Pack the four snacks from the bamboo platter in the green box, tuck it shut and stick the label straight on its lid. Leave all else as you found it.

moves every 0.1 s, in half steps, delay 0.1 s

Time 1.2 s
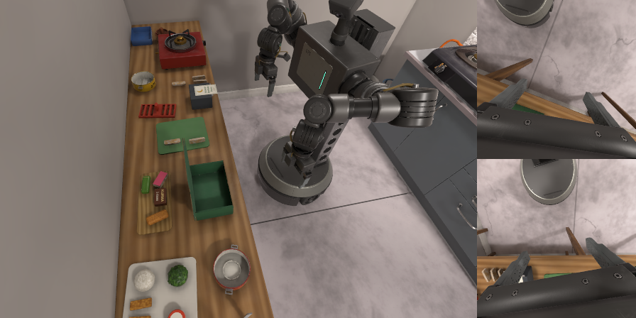C555 R536684477500600500542500409110e536588539 L558695371500600500542500409110e619612372

hold
R500496500 L500496500
R500488500e500488500 L500488500e500488500
R500474500e500474500 L500474500e500474500
R500462500e500460500 L500462502e500462500
R500452502e501454502 L501452502e500454502
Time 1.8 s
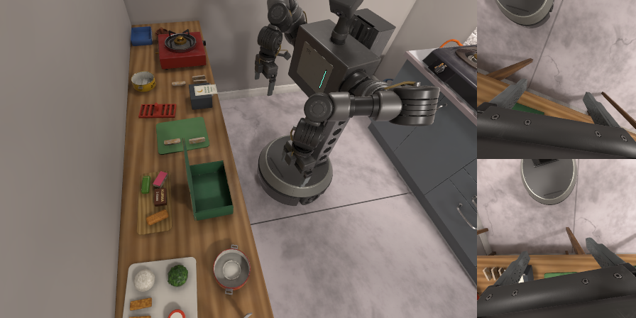C555 R536681477500600500542500409110e536586539 L557693371500600500542500409110e619610372

R500444502e503452503 L501444502e501450502
R500444500e503452505 L500444500e501450502
R502452500e502454500 L500452500e500454502
R500456500e500454500 L500454500e500454500
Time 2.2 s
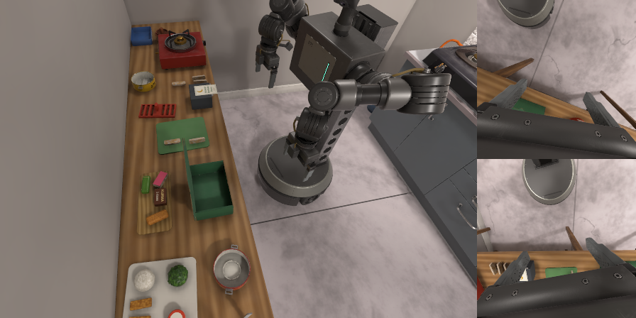C555 R536670477500600500542500409110e537574540 L558681371500600500541500409110e619598373

R500456500e500454500 L500456500e500454500
R500458500e498456500 L500458500e500456500
R500456502e498456500 L500458500e500456500
R500456502e498456500 L500456500e500456500
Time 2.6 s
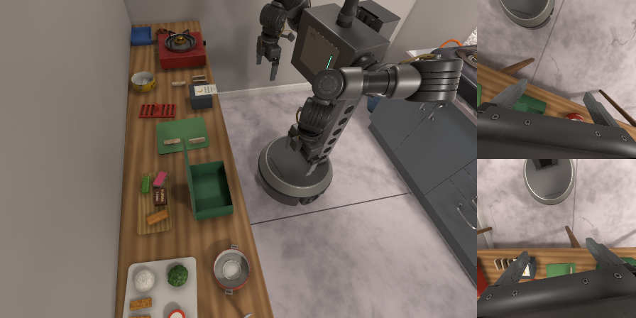C555 R536662477500600500542500409110e537568540 L558673371500600500542500409110e619591373

R500456500e500456500 L500454500e500456500
R500456500e500456500 L500456500e500458500
R500456500e500456500 L500456500e500456500
R500456500e500456500 L500458500e500456500
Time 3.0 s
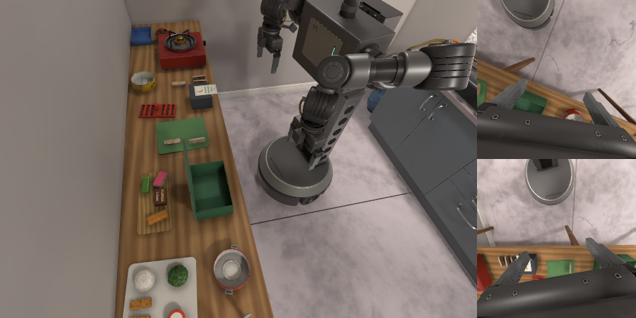C555 R535653477500600500542500409110e537559540 L558664371500600500542500409110e619583373

R500458500e500456500 L500456500e500456500
R502458500e500456500 L500458502e500458498
R501464502e497458497 L500462502e499460496
R500472500e495464497 L500472500e499466496
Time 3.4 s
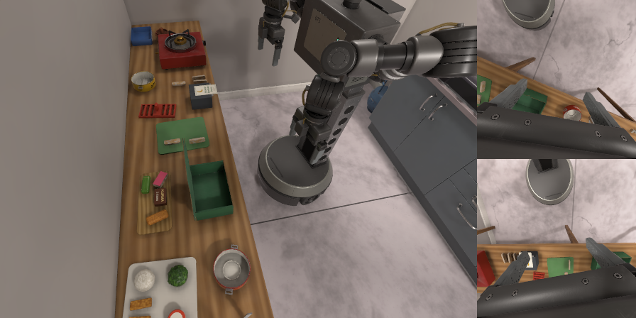C555 R536645477500600500542500409110e537550540 L557656371500600500542500409110e619574373

R500486500e495480497 L500486500
hold
hold
hold
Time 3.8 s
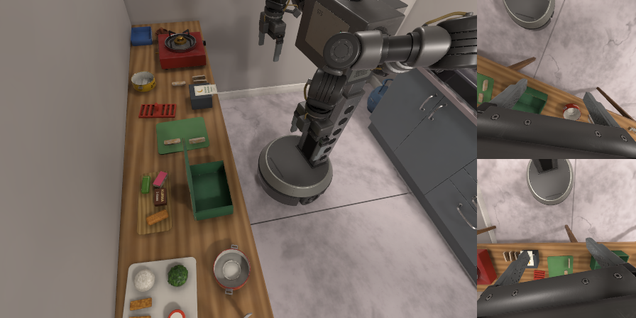C555 R536641477500600500542500409110e536545539 L557653371500600500542500409110e619570372

hold
hold
hold
L502498499
L506498493500500502500
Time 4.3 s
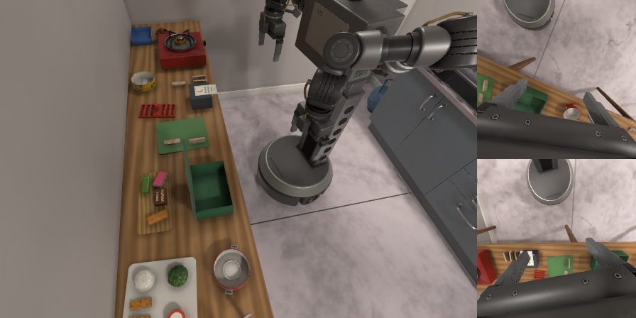C555 R536641477500600500542500409110e536545539 L557652371500600500542500409110e619570372

L512498486
L517496482499500504500
L522496477499502506500e532498496
L526496471497502505500e540496498
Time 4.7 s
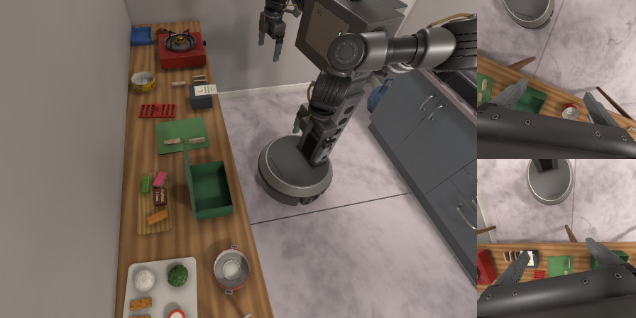C555 R536641477500600500542500409110e536545539 L560652368498600500541500409110e624570371

L531496467497502505500e547500495
L535496466498502508500e553506493
L542500465498504510500e562508491
R500500500 L547504462498504510500e566512490
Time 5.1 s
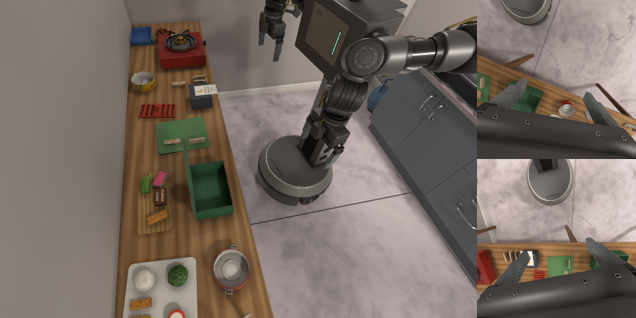C555 R536641477500600500542500409110e536546539 L565651363494600498540501408110e631570370

L549508463500504510500e571518489
L548514467501506513500e573524489
L547520470500506515500e577532490
L541524475502502517500e577542488
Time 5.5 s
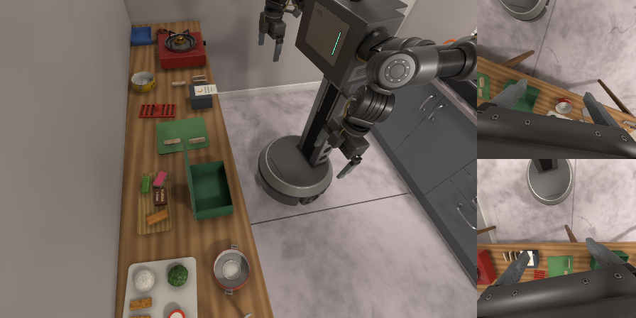C555 R536641477500600500542500409110e536545539 L576653355485599498536504407110e649575368

L530526481507494520500e578556486
L514528485514486526500e574568484
L502532492517482529500e568578484
L487534501519482530500e560590482
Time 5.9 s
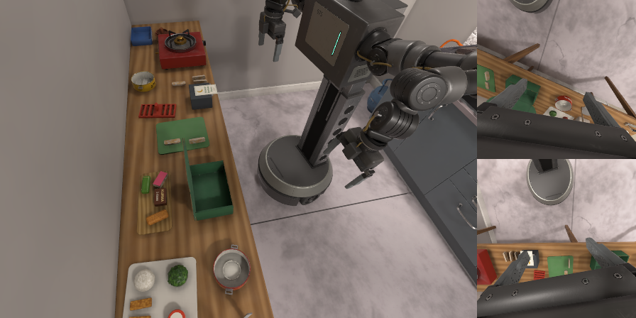C555 R536641477500600500542500409110e536545539 L581659351469595503540516410110e663588365

L475538510521484530500e548604481
L458538520523486533500e533610482
L443536531525490533500e521612483
L425530543527494533500e496616483
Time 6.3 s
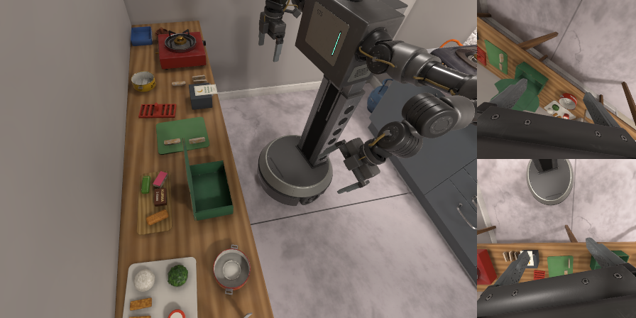C555 R536641477500600500542500409110e536546539 L576665353452587511543535417110e670604362

L410522556527498533500
L396512571527502532500e459608482
L386500583523508531500e442604485
L391490590511522530500e425586485
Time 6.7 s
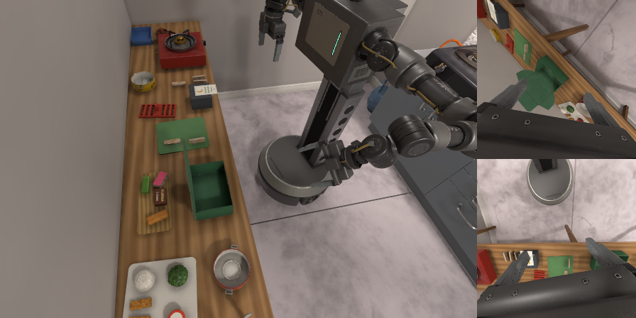C555 R536641477500600500542500409110e536546539 L560670363434570525534558427110e667626358

L412492589491538527500e425554487
L432496590473552526500e426534490
L444498593462558528500e424520491
L450498603458562527500e419508492
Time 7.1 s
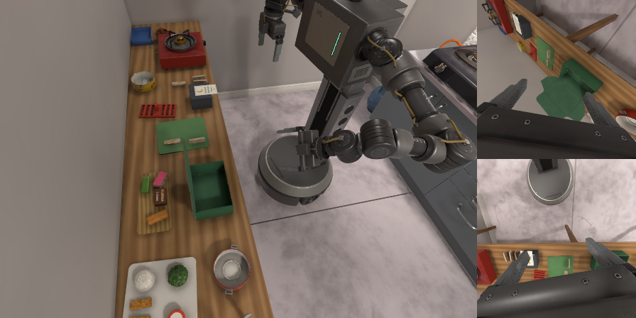C555 R536641477500600500542500409110e536546539 L540669383430558541500558418110e648640355

L454496610456564526500e411500494
L461494614454566528500e404488497
L468494612452566527500e407476499
L478496604452566527500e409462502
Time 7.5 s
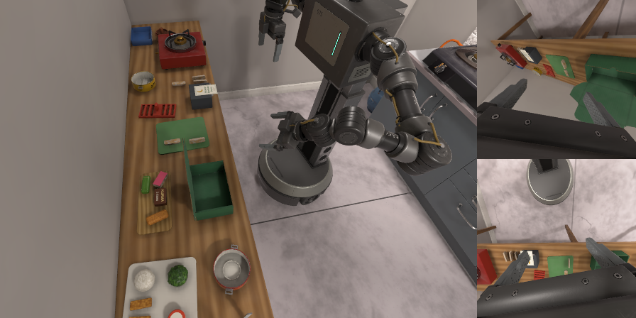C555 R536641477500600500542500409110e536545539 L532669402439560551459531414110e634640355

L486496596450566527500e408452506
L493496585448566526500e413440509
L498496574446564526500e419430513
L502500558445564523500e423426518
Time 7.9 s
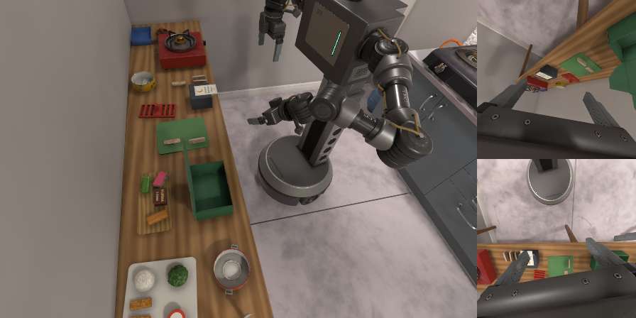C555 R536641477500600500542500409110e536546539 L528668423453570554419489442110e612627356

L507500545445562521500e433418522
L509502531448560520500e444412525
L512502517448556518500e451410531
L514502503447554515500e456412534
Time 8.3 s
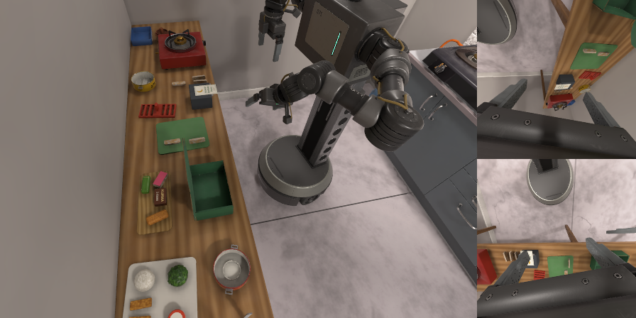C555 R535641477500600500542500409110e536546539 L529668431461580545408465483110e603615360

L515500491448550512500e464412536
L515498481448548510500e474412537
L513494474451544508500e480414538
L514490468453540505500e486418540
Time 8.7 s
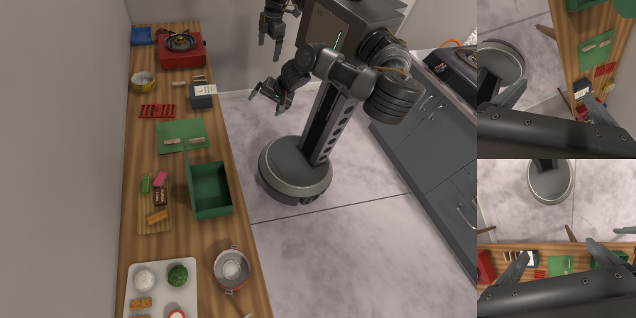C555 R536641477500600500542500409110e536546539 L532669430467590527414459530110e596598366

L513488464456536503500e492424539
L512486460458532502500e497428538
L511484457461528500500e501434537
L512482460465524500500e503440536
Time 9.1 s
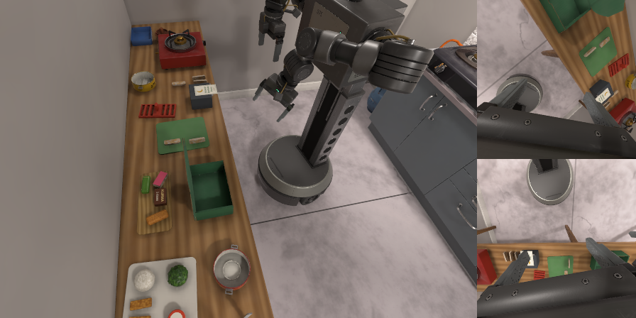C555 R536641477500600500542500409110e536546539 L534667423468595507427471562110e594582374

L512482462469522499500e506448533
L509480463471518499500e505454530
L509482465474516498500e505460528
L509484471478512497500e506466524
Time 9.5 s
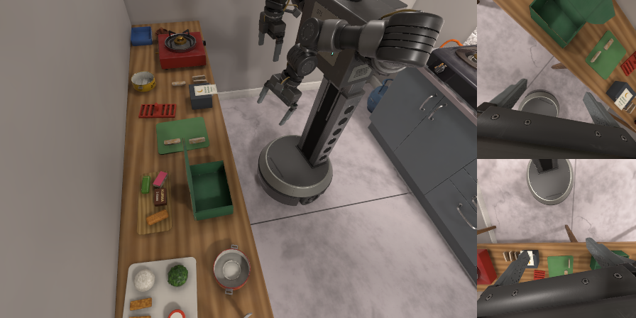C555 R536641477500600500542500409110e536546539 L537663414468594489439489578110e595570382

L508486477484510498500e507472520
L504488483488508499500
L503490486490504500500
hold
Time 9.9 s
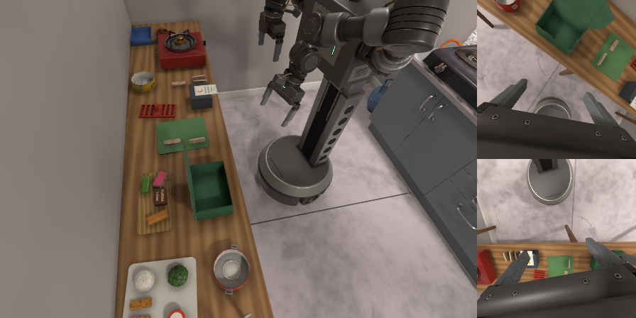C555 R536641477500600500542500409110e536546539 L538660410469593481445499583110e596566385

L500498498498500500500
L500500500
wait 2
B500500501
B500500507
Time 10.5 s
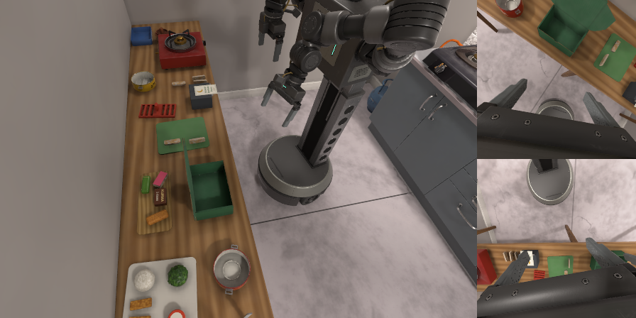C555 R536641477500600500542500409110e536546539 L538660409469593479445500583110e596565385

B500500518
B500500531
L503500497 B500500542
B500500551
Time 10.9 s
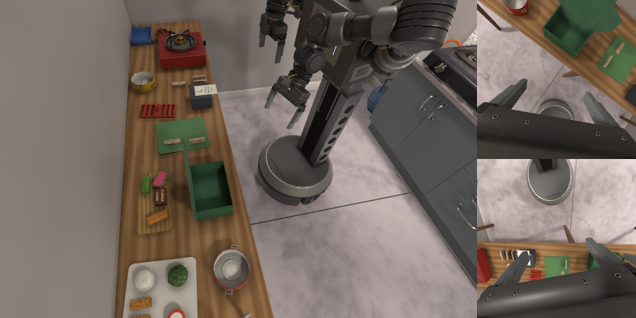C555 R538641471500600500548500412110e534546532 L545660404470593477439500579110e607565383

R503498497 B500500559
L502498499 B500500565
B500500571
R502500500 L502500500 B500500575
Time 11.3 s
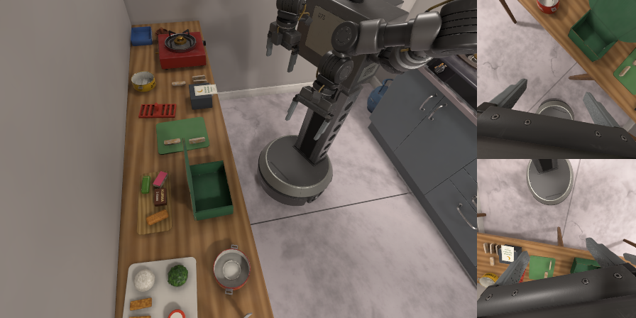C555 R546641458500600500561500421110e533546519 L564660392474593473428500569110e626565382

L502500500 B500500577
B500500577
B500500577
B500500575
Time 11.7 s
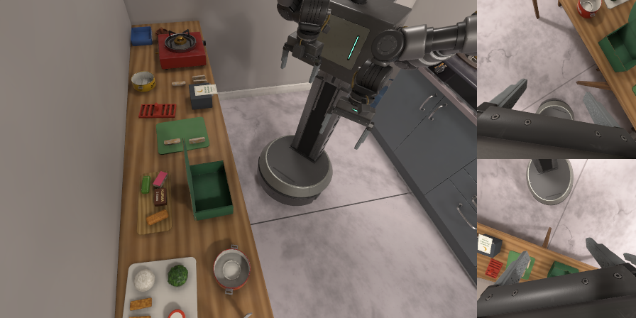C555 R564641439500600500579500439110e536546492 L598660380482593467412500548110e665565388

B500500568
B500500562
B500500554
L498500501 B500500546
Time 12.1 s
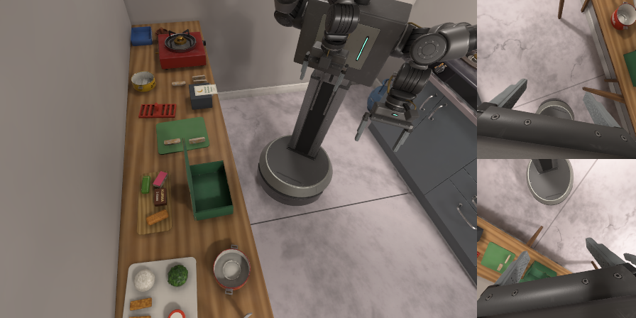C555 R580641429500600500590500456110e542546475 L626660378489593464404500529110e688565398

R498500501 B500500535
L496500501 B500500525
B500500513
R496500501 B502500504
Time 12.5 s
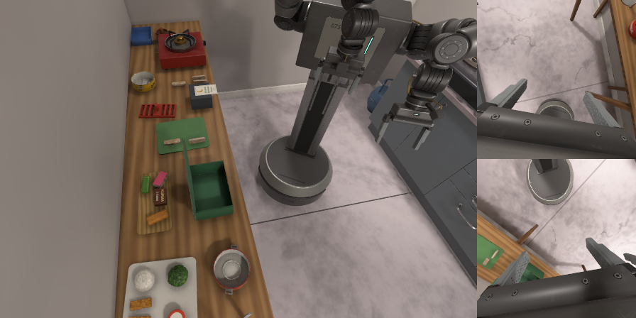C555 R589641425500600500594500465110e545546469 L639660379492593463402500520110e697565403

B508500499
L496500499 B517500499
B527500499
B535500499
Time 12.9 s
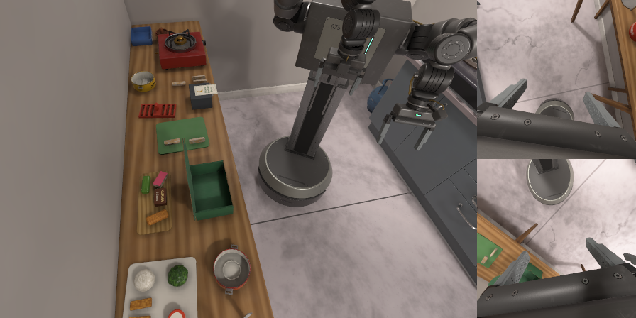C555 R587641421500600500594500465110e542546463 L637659375493593463402500520110e694565397

B543500499
B550500500
B557500500
B562500500
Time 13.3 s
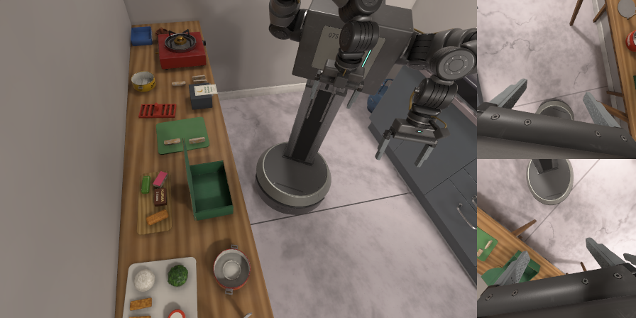C555 R581641405500600500594500465110e537546449 L631660359493593463402500520110e689565383

B565500499
B568500499
B569500499
B569500500
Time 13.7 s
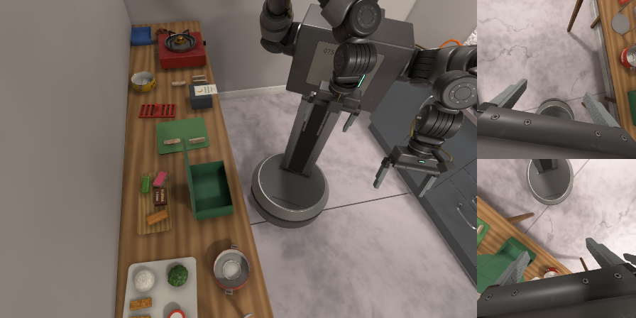C555 R570641375500600500594500465110e525546416 L619660328493593463402500520110e676565349

B568500500
B566500500
B562500499
B558500499
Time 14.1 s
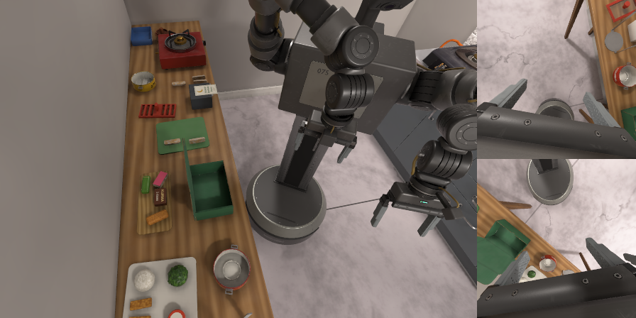C555 R559641347500600500594500465110e514546388 L609660301493593463402500520110e666565322

B552500500
B547500500
B538500500
B530500500
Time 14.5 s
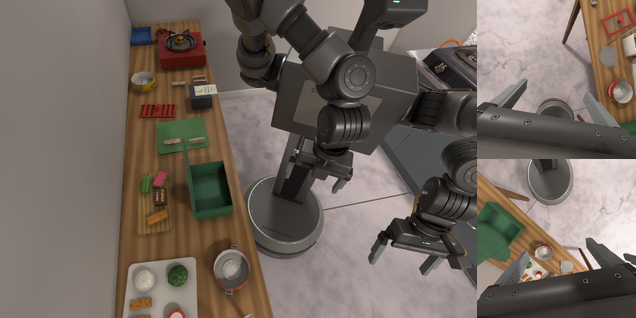C555 R552641328500600500594500465110e509546373 L602660282493593464402500520110e660565306

B521500500
B512500500
B504500498
B500500492
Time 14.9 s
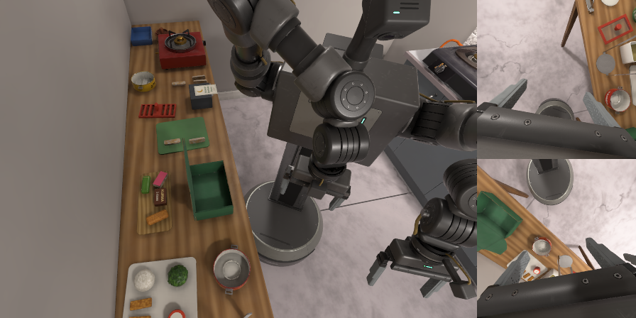C555 R548641319500600500594500465110e505546364 L598660272493593464402500520110e657565297

B499500482
B500500471
R494500499 B500500460
L494500499 B500500451
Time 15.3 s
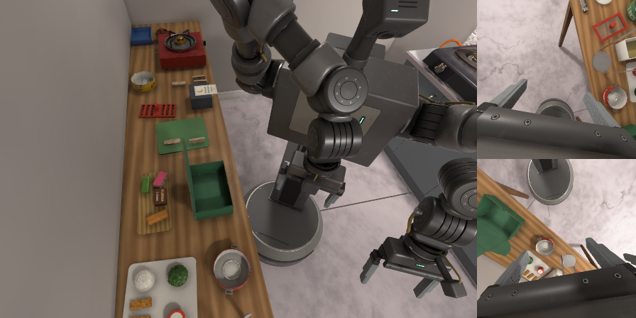C555 R543641322500600500591500459110e502546371 L590659273490593464404500526110e647565292

L496500501 B500500442
L497498503 B500500436
R499500504 L500498502500502500500 B500500430
B500500426
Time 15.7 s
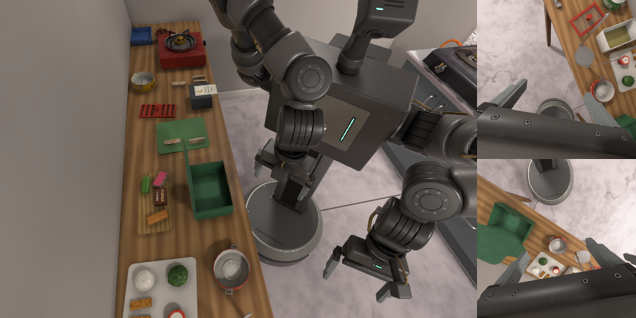C555 R528641331500600500582500443110e496546387 L565660274484593466410500543110e623565282

L498500500 B500500423
L498500501 B500500421
B500500420
B500500422
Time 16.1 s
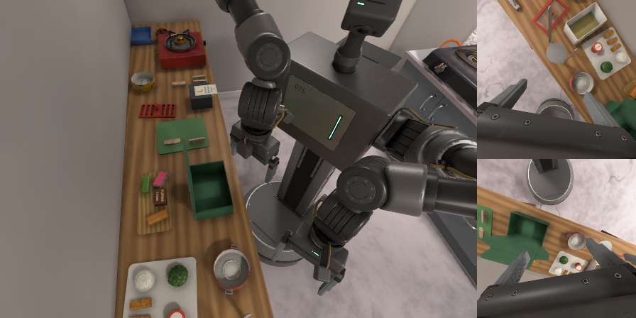C555 R513641344500600500569500428110e493546404 L537660281477593471421500562110e600566277

B500500425
B500500430
B500500437
L502500499 B500500443
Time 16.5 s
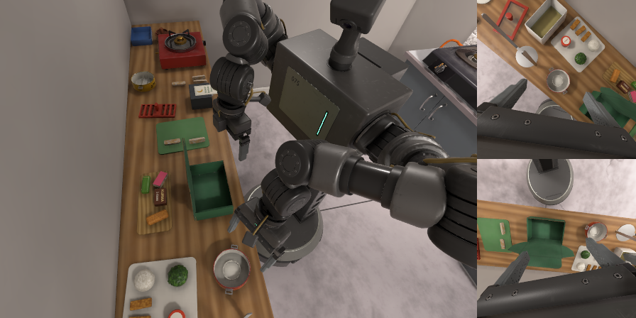C555 R499641365500600500549500413110e495546429 L506660297471593477439500579110e564565278

B500500451
B500500459
R502498499 L502500499 B500500469
B500500480
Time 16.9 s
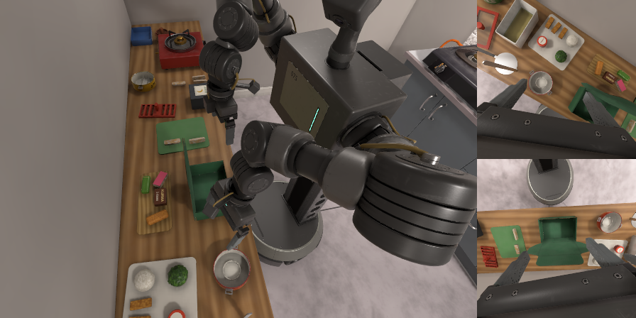C555 R494641378500600500536500407110e498546440 L492660310468593482451500587110e547566282

L503500497 B500500492
R501500496 L503500497500498500500
hold
hold
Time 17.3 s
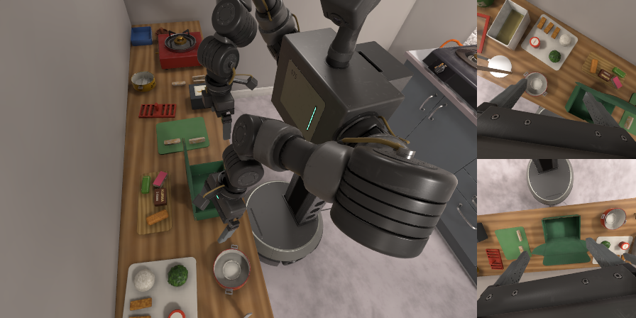C555 R493641380500600500533500406110e499546442 L489660312467593482453500588110e545566282

hold
hold
R460510496499520498460
R420522490497540495460
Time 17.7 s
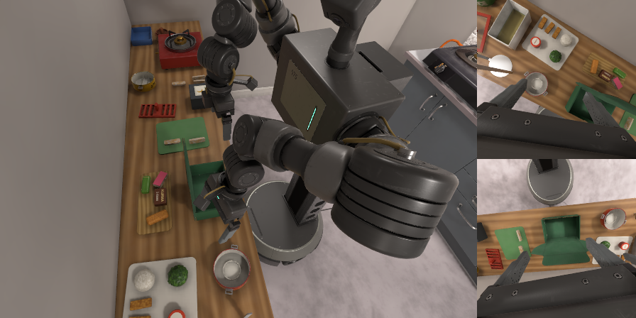C555 R493641379500600500533500406110e499546441 L490660311467593482452500588110e546565282

R392532487494556492460
R384538487493564494460
R385542490491566494462
R393546492489566493500
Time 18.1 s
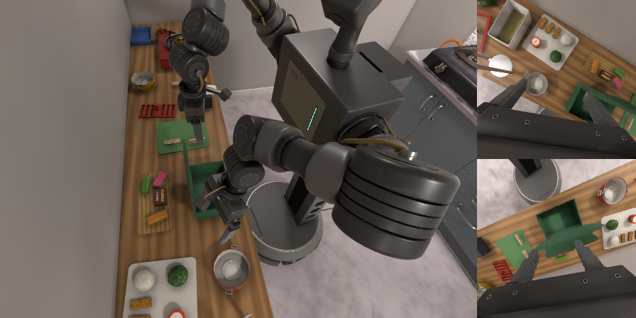C555 R472648377504600496494496400056e485557440 L489660311467593482452500588110e546565282

R399552493487566493500
R401562494485568492500
R406572497485568492500
R411582500484568492500
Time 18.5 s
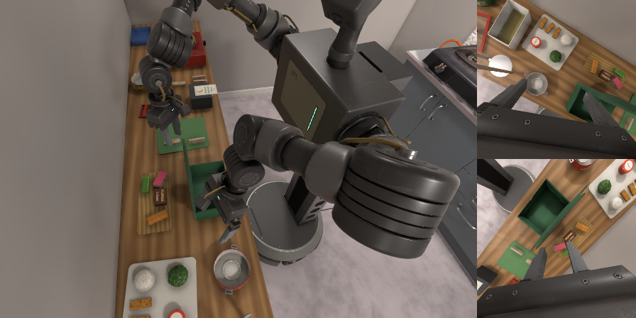C555 R452659375506599485450490414040e471571444 L490660311467593482452500588110e546565282

R423590503484566492500
R431598505484566492500
R445604507486566490500
R452610511486568490500
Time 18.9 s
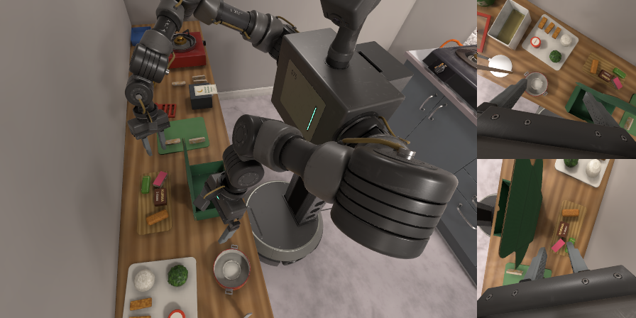C555 R436677376502596473417487446040e460589449 L490660311467593482452500588110e546565282

R464610514488566491500e466590529
R471612516488566491500e472588528
R483612520488566489500
R490610524490566489500
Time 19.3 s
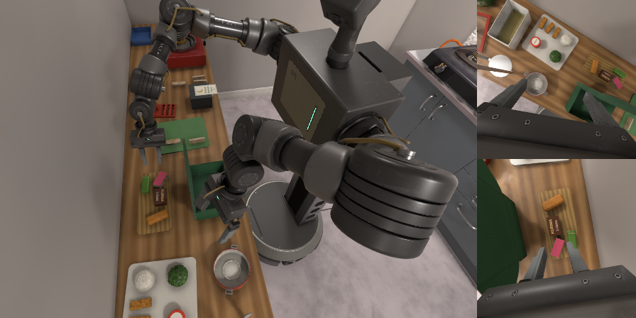C555 R429699379495594466401491489040e454607455 L490660311467593482452500588110e546565282

R499600531491562487500
R502586532492552490500
R502552523495534495500
R501520511
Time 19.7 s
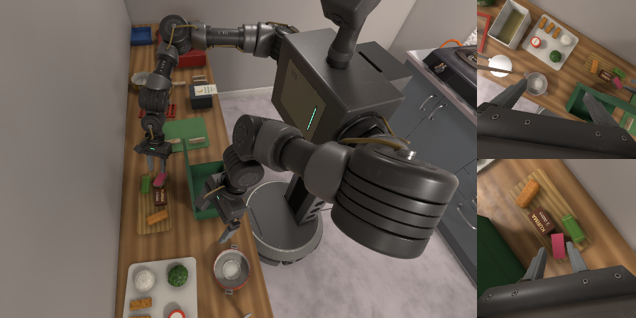C555 R428717384490593464403499526040e452619460 L490660311467593482452500588110e546565282

hold
hold
hold
R502524500500500500500
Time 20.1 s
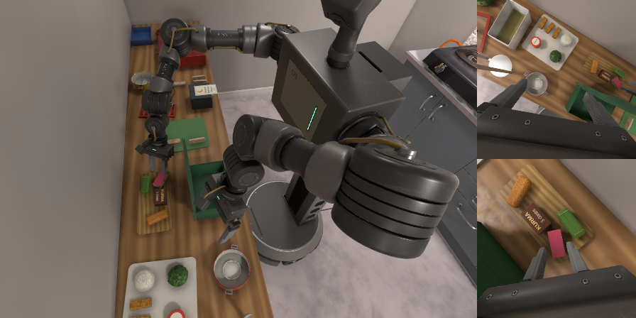C555 R428719386488593465405500532040e452622461 L490660311467593482452500588110e546565282

R503548503500502500500
R503558503
R500550500
R500540500
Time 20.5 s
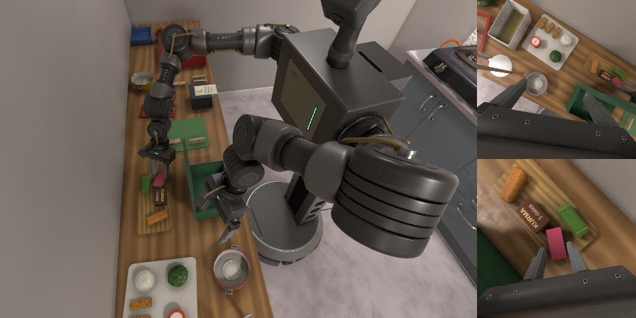C555 R429728386488593465405500533040e452629459 L490660311467593482452500588110e546565282

R500530500
R500516500
hold
R500500500
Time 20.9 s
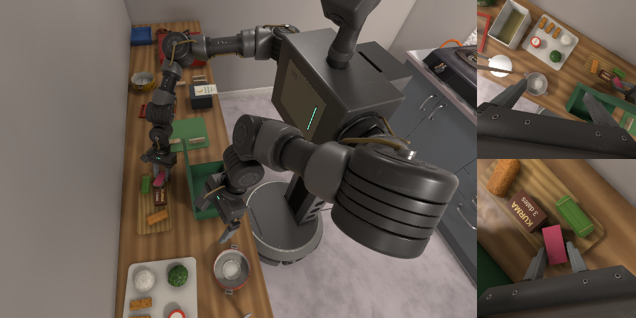C555 R429733386488593465405500532040e453632459 L490660311467593482452500588110e546565282

R500498500500500500497
R500498500500500500496
hold
hold
R500500500500500500497
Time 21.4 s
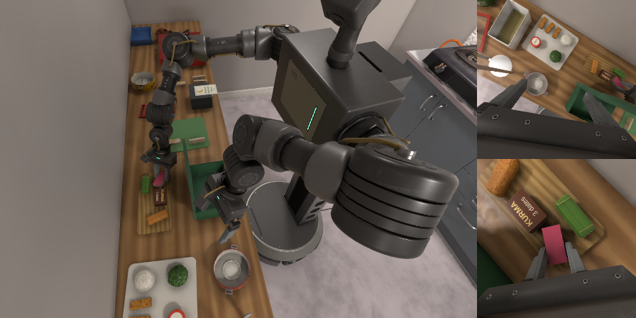C555 R429733386488593465405500533036e453632459 L490660311467593482452500588110e546565282

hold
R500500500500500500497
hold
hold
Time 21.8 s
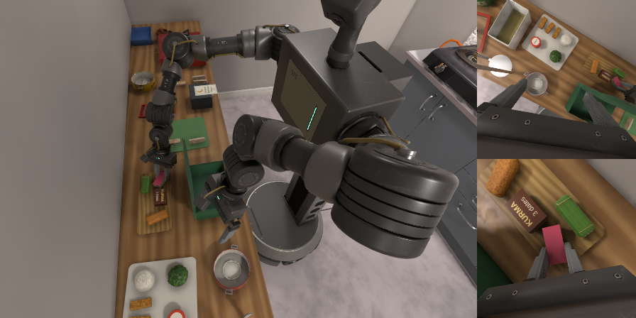C555 R429733386488593465405500533031e453632459 L490660311467593482452500588110e546565282

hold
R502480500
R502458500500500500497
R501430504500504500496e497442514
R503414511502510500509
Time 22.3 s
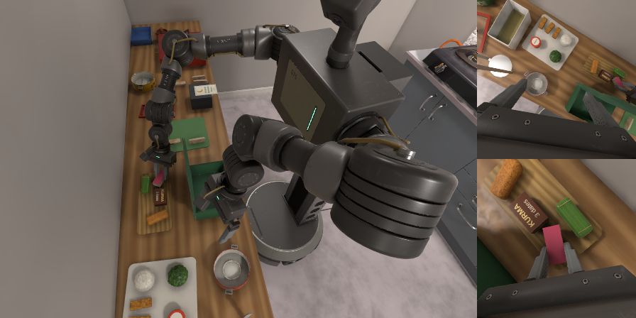C555 R429729386487593465405500533029e452629460 L490660311467593482452500588110e546565282

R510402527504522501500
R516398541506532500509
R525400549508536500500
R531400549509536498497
